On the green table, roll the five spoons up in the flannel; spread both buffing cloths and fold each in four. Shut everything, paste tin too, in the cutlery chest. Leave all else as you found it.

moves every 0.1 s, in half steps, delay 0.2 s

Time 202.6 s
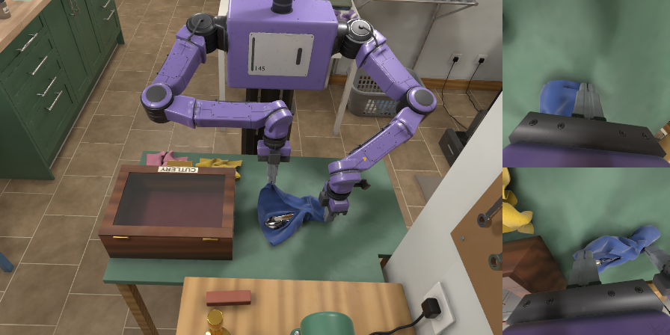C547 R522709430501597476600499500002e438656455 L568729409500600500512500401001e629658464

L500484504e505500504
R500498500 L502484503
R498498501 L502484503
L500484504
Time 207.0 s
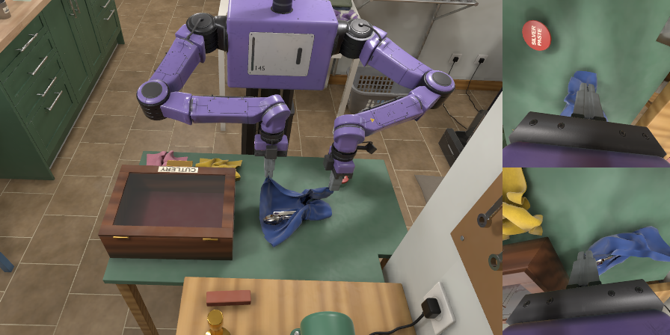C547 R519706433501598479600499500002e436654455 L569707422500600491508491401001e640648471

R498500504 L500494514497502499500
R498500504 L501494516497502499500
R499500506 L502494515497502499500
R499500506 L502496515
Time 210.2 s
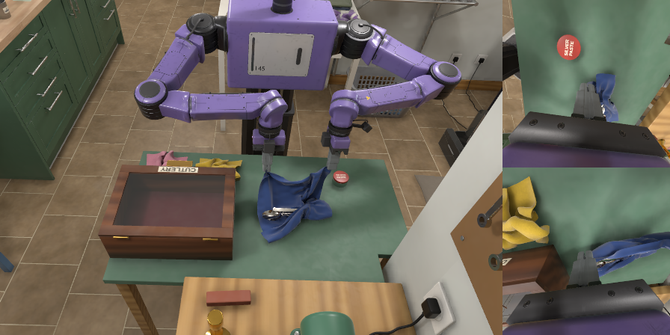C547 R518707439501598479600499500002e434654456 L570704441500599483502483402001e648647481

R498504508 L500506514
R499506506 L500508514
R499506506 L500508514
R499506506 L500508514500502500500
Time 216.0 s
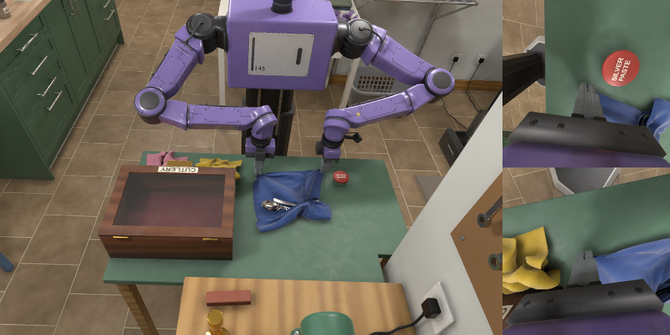C547 R513729456500600491600500500002e430666463 L572729460500600500500500400001e649655486

hold
L502498506500500500519
L503494512501500502525
L504478514
L504462510
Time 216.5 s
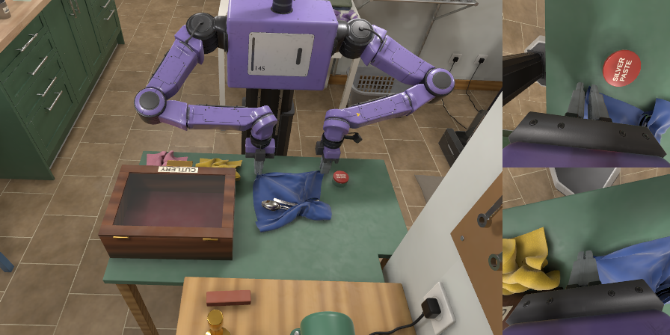C547 R513729456500600491600500500002e430666463 L572729461500600500500500400026e649655487

L501452497
L498448485500500500504e498486494
L498450471
L496450460
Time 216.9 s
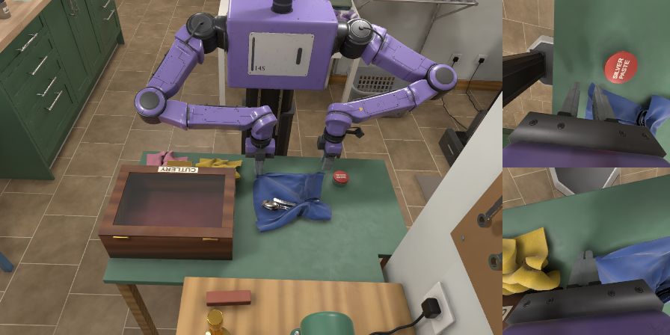C547 R513729457499600491600501500002e430666463 L572723461500600500500500400030e651652487

L497456450
L496460441500500500504
L496468438
L498476437
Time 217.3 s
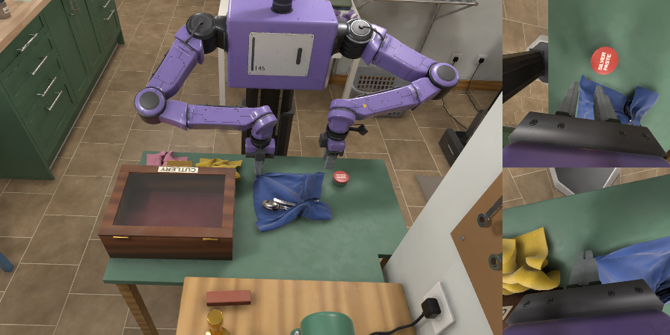C547 R513729456499600491600501500002e430666463 L572715454500600500500500400034e649650484

L497486440e485502476
L498494442500500500503
R500500500 L500500443
L501502442
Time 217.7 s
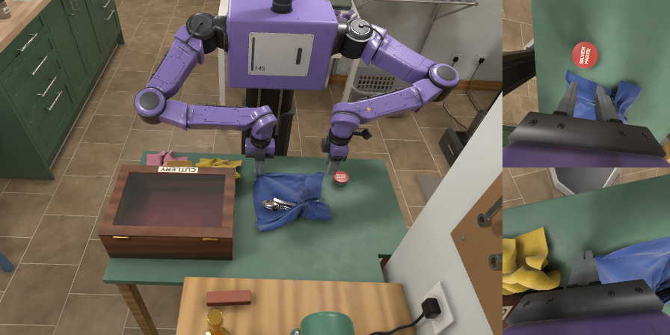C547 R513729456499600491600500500002e430666463 L571712445499600500500500400037e647649480

L499502439
L499506439
L498508442e479512478
L499510446499500498503
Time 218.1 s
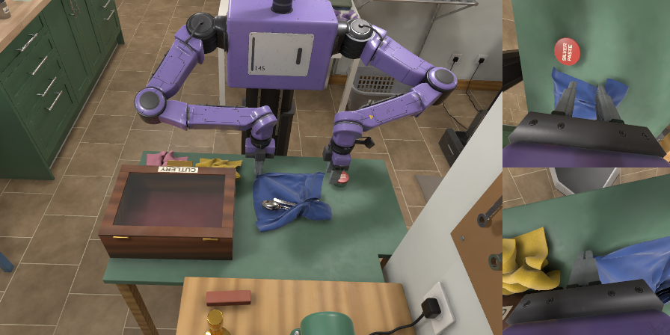C547 R513729456499600491600501500002e430666463 L571713435500600501500501400037e644650476

L500510455
L500510467
L500506478
L501502490498500501500
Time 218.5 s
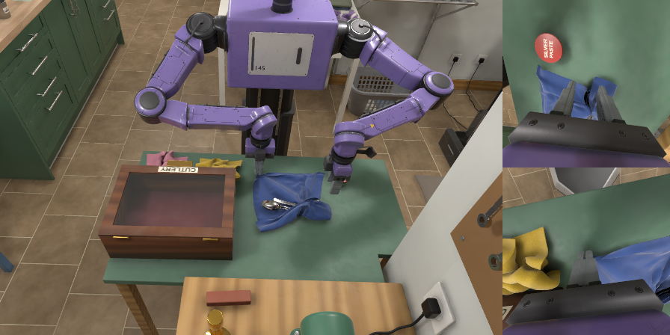C547 R513729456499600491600500500002e430666463 L571714428500600501500501400040e641651473

hold
hold
hold
hold
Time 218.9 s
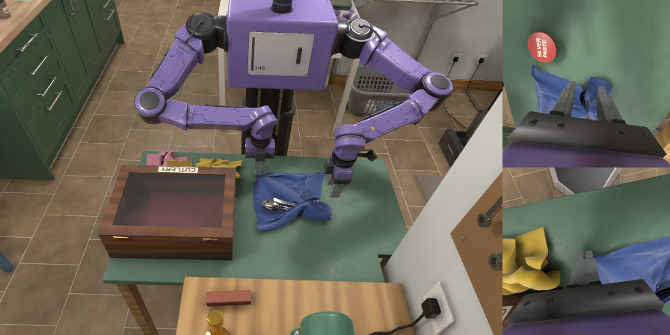C547 R513729456500600491600500500002e430666463 L571715426500600500500500400040e641651473

hold
L497506495500500500497
L496512490500500500495
L496522483
L496530479
L497536481
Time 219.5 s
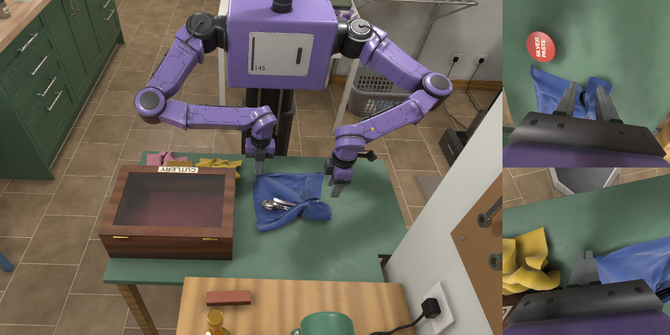C547 R513729456499600491600500500002e430666463 L571716425500600500500500400035e640652472

L498540485
L497544492e489524498
L498544494500500500497e491526501
L500542496
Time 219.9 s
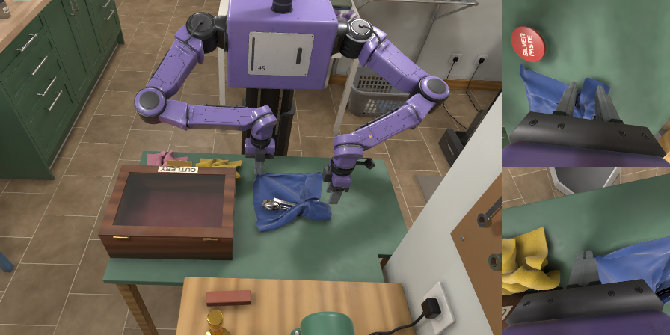C547 R513729456499600491600500500002e430666463 L570721422500600500500500400035e638654471

L499540498
L500534500
L501526502
L500516500
